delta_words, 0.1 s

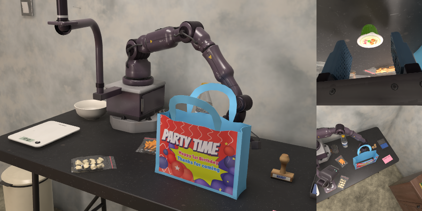R 206 463 1041, -30 94 17, -50 0 -87, 60. Camera 504, 1 29 96, 100 -2 0

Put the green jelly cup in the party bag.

R left 1 down 13 near 1 tipaway 0
